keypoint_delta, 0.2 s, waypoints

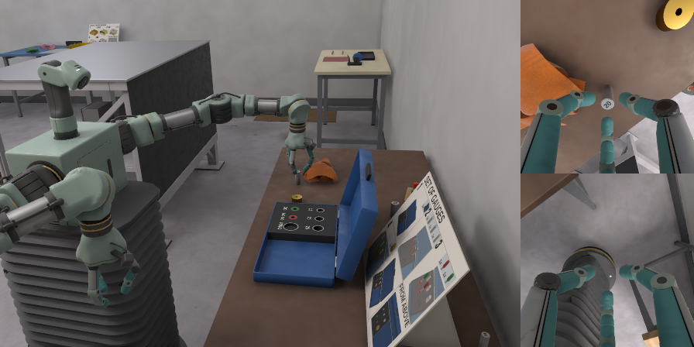R -336 588 755, -1 100 0, -93 0 -36, 39, tips 0 -28 146, 24 14 147, -24 14 147. L 115 667 1554, 0 100 0, -48 0 -88, 38, tips 0 27 146, 23 -14 146, -23 -13 147. Base. Camera 735, -2 40 92, 100 4 0

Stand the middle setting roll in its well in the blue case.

R500500500504500502496500499t500500500i500500500m500500500 L501517500497499496502499504t500500500i500500500m499499500
